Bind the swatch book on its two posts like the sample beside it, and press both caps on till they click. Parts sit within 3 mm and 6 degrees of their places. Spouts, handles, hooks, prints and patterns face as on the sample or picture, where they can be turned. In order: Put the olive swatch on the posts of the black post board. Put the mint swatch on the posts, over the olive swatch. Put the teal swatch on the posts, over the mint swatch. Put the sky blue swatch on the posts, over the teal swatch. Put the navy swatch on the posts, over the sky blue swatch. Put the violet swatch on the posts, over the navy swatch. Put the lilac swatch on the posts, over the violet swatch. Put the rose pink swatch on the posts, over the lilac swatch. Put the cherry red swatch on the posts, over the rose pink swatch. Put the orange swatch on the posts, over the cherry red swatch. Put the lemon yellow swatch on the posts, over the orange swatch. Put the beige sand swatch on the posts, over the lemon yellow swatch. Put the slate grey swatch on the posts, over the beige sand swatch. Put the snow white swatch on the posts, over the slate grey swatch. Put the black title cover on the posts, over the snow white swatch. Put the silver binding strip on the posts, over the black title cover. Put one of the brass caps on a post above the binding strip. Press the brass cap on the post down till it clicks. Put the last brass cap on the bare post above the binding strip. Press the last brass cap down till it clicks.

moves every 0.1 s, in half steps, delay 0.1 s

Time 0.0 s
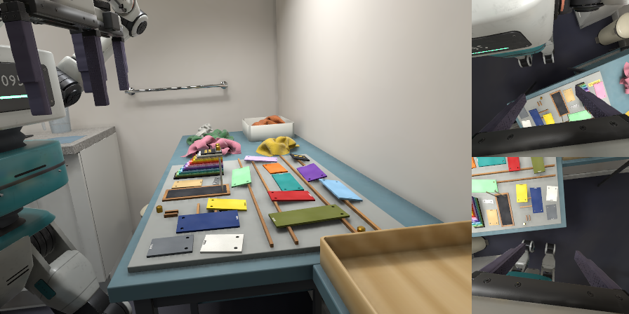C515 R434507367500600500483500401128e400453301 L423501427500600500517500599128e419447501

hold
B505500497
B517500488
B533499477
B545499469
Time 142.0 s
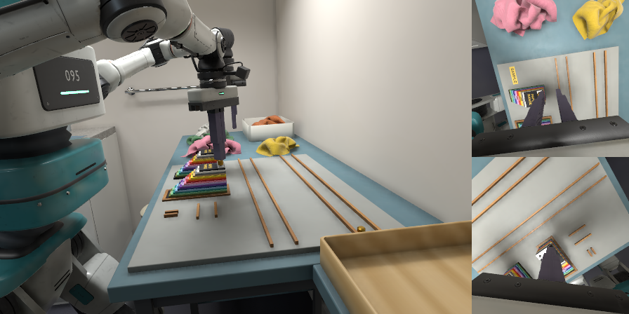C515 R486548425501600501436501423000e466473353 L491537478500600500600500509030e431471523

R502484497499498502500 L502502534
R523468479499492497500 L500500549
R548464457500484493500 L498496556
R567490438501478491500 L500498549
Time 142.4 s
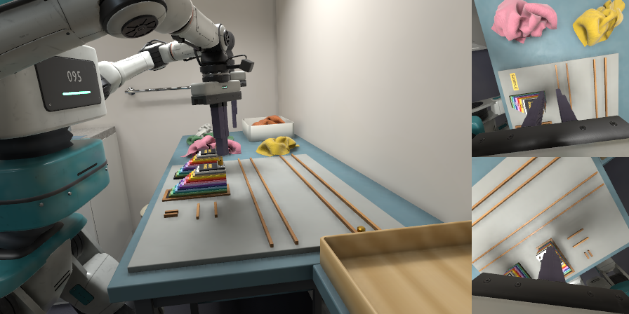C515 R490543422502600500440501420003e466471352 L491537487500600500600500509030e428474525

R580516430500474488500 L501500536
R584528423499472487500e508510443 L500500519
R584528423499470487500
R583526425497472486500
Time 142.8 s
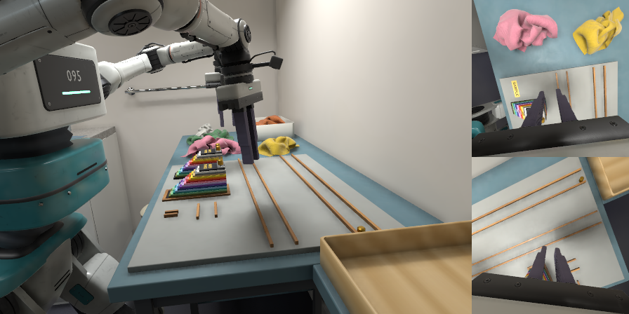C515 R508546406510599501457506410021e467473340 L491537493500600500600500508030e424476528

R585528426495472485500
R585526426495472485500
R583526425497472486500
R583526425495472485500
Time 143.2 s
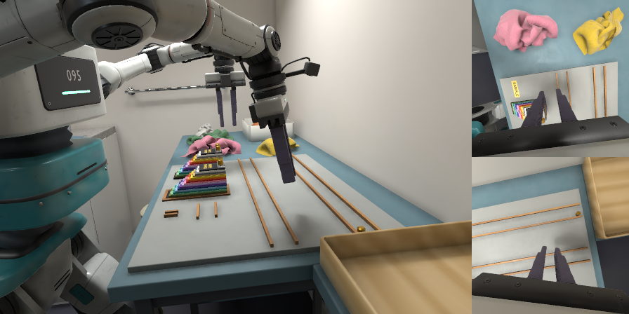C515 R524552391519598502476506403021e468477329 L491537493500600500600500509030e424476528

R585526426492474486500
R584526428492474486500
R577524430494474487500
R562520442495480490500
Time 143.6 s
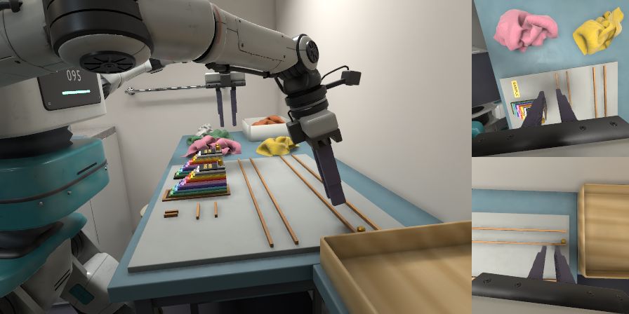C515 R545558373529596503500503400021e469484323 L491537493500600500600500509030e424476528

R545514460495486492500
R523506482497492493500
hold
hold
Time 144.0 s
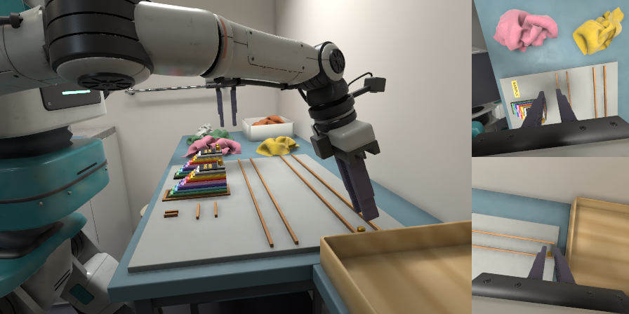C515 R553561365534594504510500400021e469488321 L491537493500600500600500509030e425476528

hold
R500500500
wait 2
R497522501
R497542501
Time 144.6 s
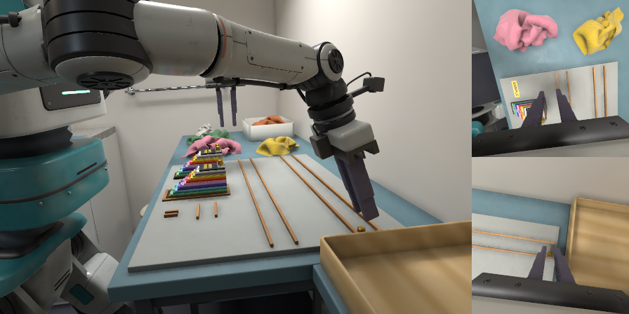C515 R553561365534594503509500400021e469488321 L491537493500600500600500509030e425476528

R497540501499500502500
R500524500
R500514500
R499508502
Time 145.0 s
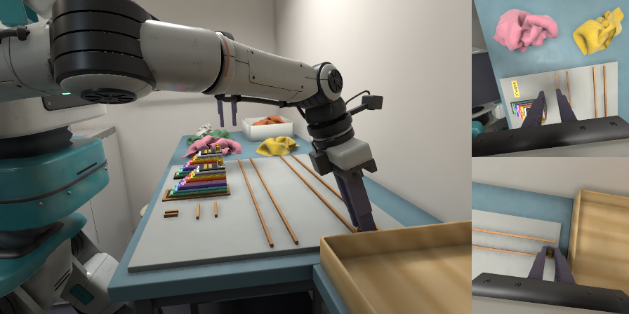C515 R553568365534594503509500400021e469492321 L491537493500600500600500509030e425476528

hold
hold
R500500500500500500479
hold
hold
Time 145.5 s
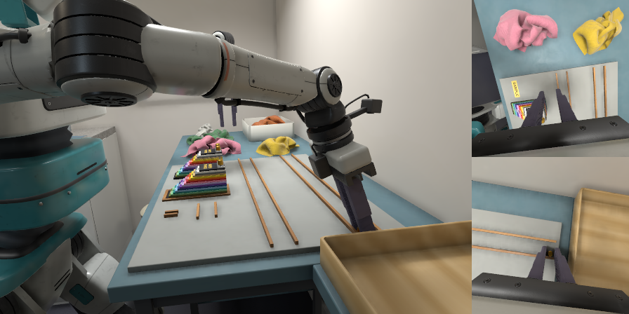C515 R553569365534594503509500400021e469492321 L491537493500600500600500509030e425476528

hold
hold
hold
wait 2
R498474503
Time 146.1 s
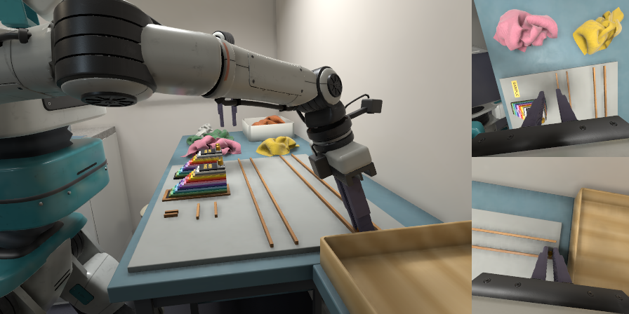C515 R553569365534594503509500400013e469492321 L491537493500600500600500509030e425476528

R491446511
R474430533 L500500500
R455434559e495448511
R443452580
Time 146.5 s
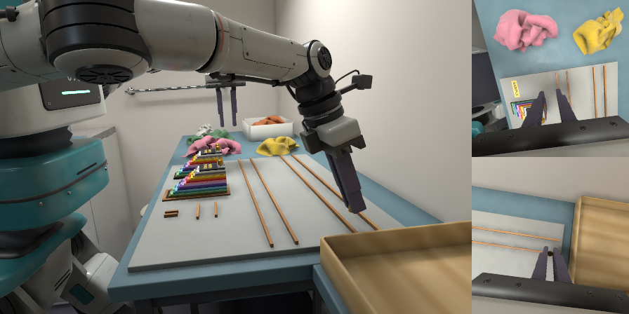C515 R549558371534594503509500400013e468487321 L491537493500600500600500509030e425476528

R433474590
R430484593
R430484593
R431484594
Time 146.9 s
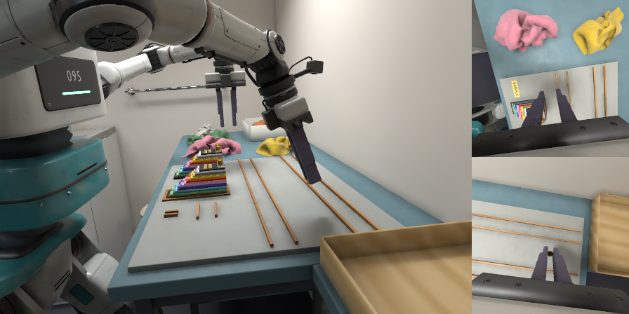C515 R534551391534594503509500400013e468478327 L491537493500600500600500509030e425476528

R431484594
R430486595
R431484594
R432484592
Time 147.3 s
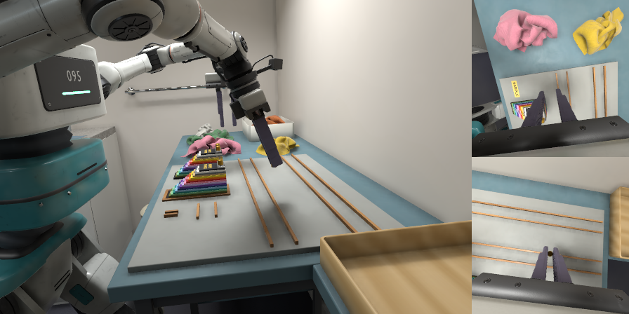C515 R518548412534594503509500400013e468474339 L491537493500600500600500509030e425476528

R434486589
R447488573
R461492551
R481496526
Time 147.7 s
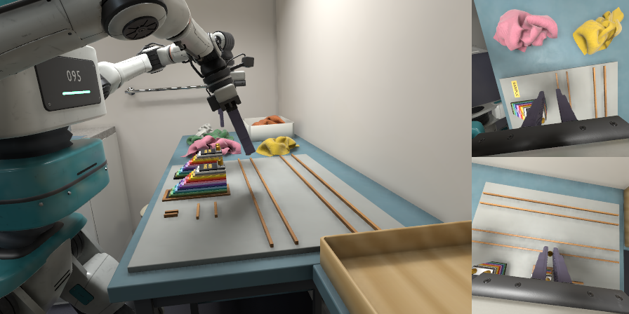C515 R505545429534594503509499400013e465472354 L491537493500600500600500509030e425476528

R496500507
hold
hold
R500500500
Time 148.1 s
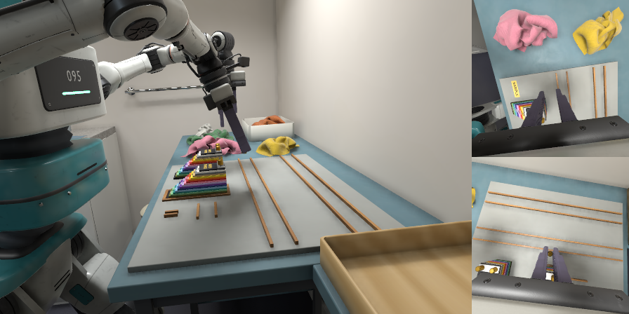C515 R504545431534594503509500400013e464471357 L491537493500600500600500509030e425476528

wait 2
R482500503
R461502506
R451502507e492482505
R450504508
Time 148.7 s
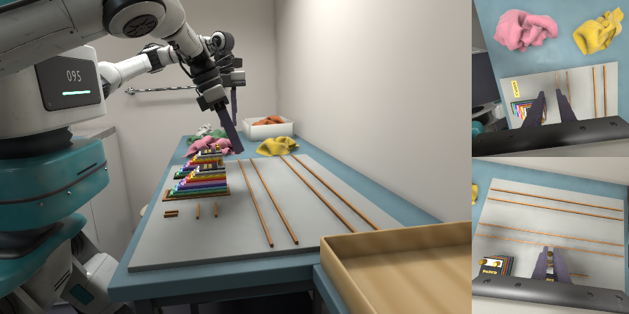C515 R498545432534594503509500400013e464471357 L491537493500600500600500509030e425476528

R450504508
R454504509
R473506505
R492508502
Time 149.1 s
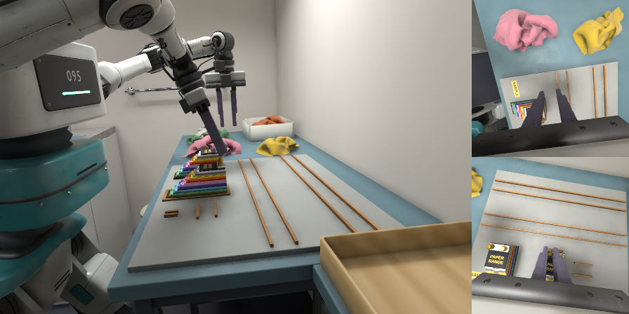C515 R488546434534594503509500400013e462467358 L491537493500600500600500509030e425476528

R500512500
R500514500
R500512500
R500510500500500500510
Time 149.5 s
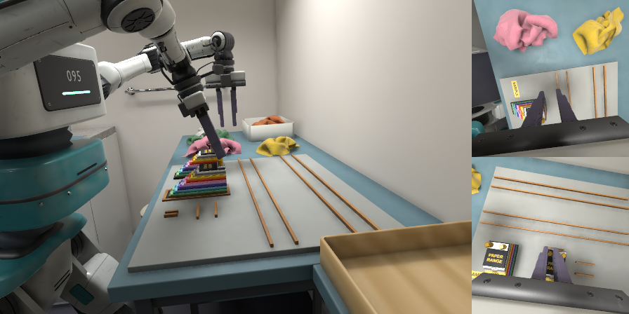C515 R487548434534594503509500400013e463468359 L491537493500600500600500509030e425476528

R500506500
hold
hold
hold
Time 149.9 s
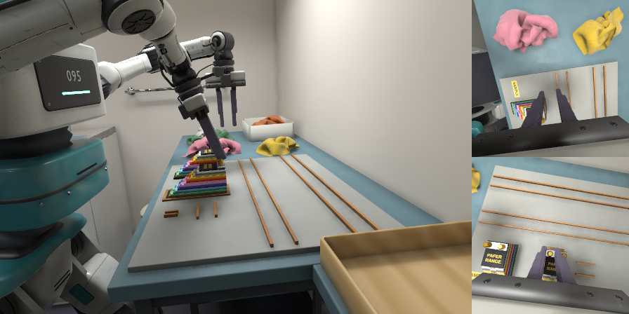C515 R487549434534594503509500400023e463469359 L491537493500600500600500509030e425476528

hold
R500500500
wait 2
R500484500
R500470500501500503500
R497480501499500521500
R493496500495500537500
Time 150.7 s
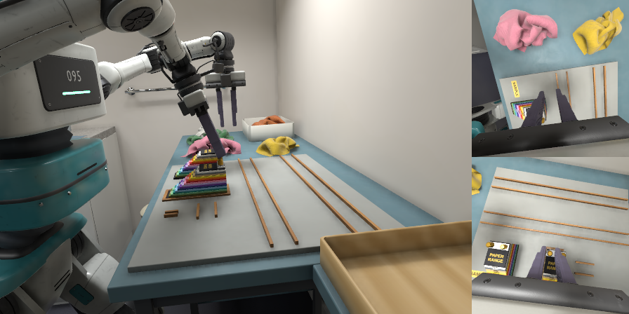C515 R487546434533594503509500400023e463468358 L491537493500600500600500509030e425476528

R491504499496500544500
R491504499496500540477
R496502500499500523500
R497500501500500507500
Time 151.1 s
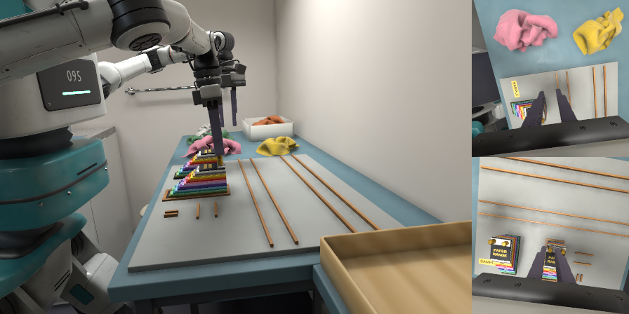C515 R486546434503600500509500400023e464476361 L491537493500600500600500509030e425476528

hold
hold
hold
hold
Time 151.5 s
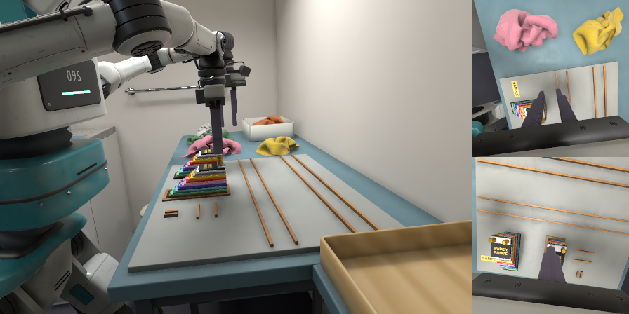C515 R485546434500600500509500400000e464477362 L491537493500600500600500509030e425476528

R502506501
R502510501
R500514500
R500514500
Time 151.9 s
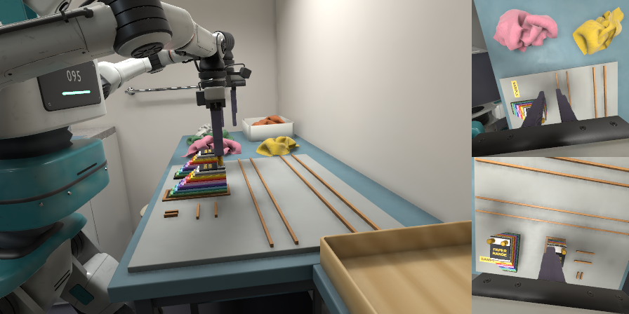C515 R485547434500600500509500400000e465477362 L491537493500600500600500509030e425476528

R500518500
R500524500
R501528498
R501534498
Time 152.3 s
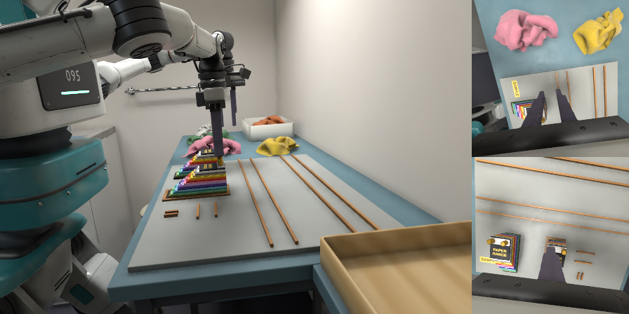C515 R485548434500600501509501400000e465477362 L491537493500600500600500509030e425476528

hold
hold
R499514497
R499490497
R499454490
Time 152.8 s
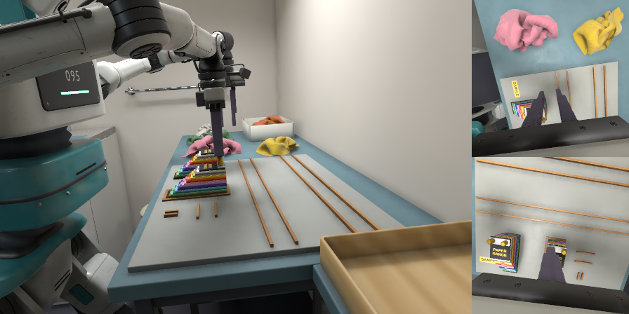C515 R485548434500600501509501400000e465478362 L491537493500600500600500509030e425476528

R495422478500500500540
R487434449500500500540
R480458423500500500540
R480472412500500500540
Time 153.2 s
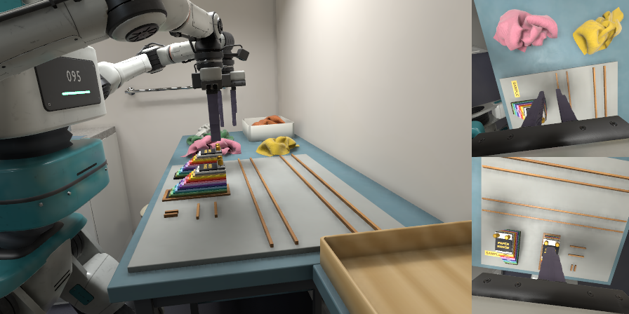C515 R484535428500600500509500400000e465471355 L491537493500600500600500509030e425476528

R479478413499500502540e498476413
R482484432499500502536 Le498494499
R488490452
R494496475
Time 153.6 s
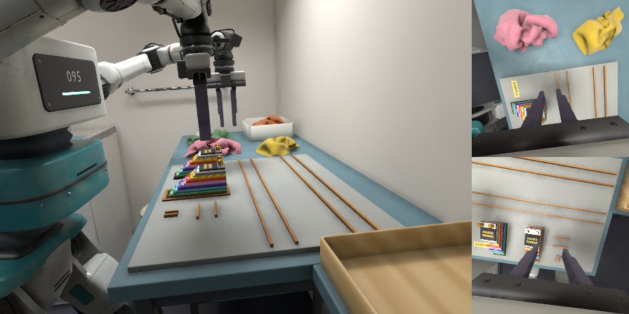C515 R480530410501600501509501400070e465466336 L491537493500600500600500509030e424476528

R497500493
hold
R500500500
hold
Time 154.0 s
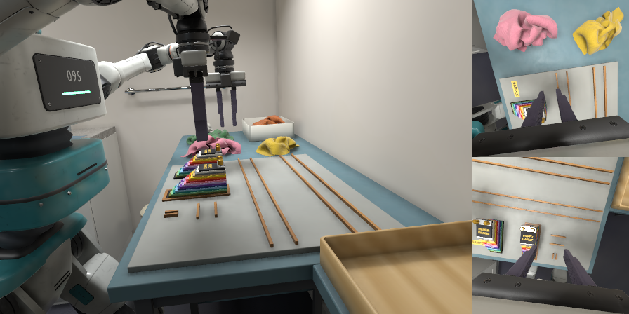C515 R479530407500600500509500400069e464465333 L491537493500600500600500509030e424475527

hold
hold
hold
hold
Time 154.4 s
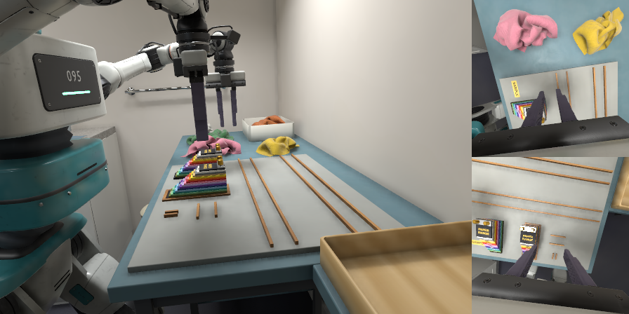C515 R479529407500600500509500400069e464465333 L491537493500600500600500509030e424475527

hold
hold
hold
hold
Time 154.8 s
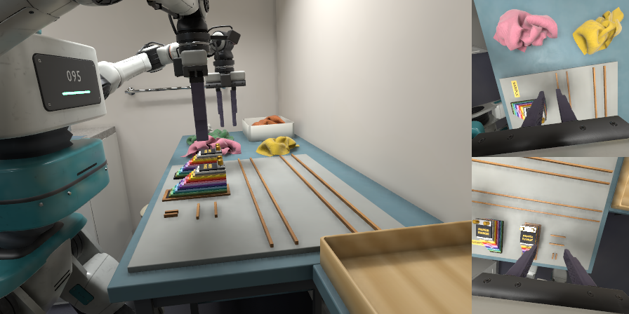C515 R479529407500600500509500400069e464465333 L491537493500600500600500509030e424475527

done
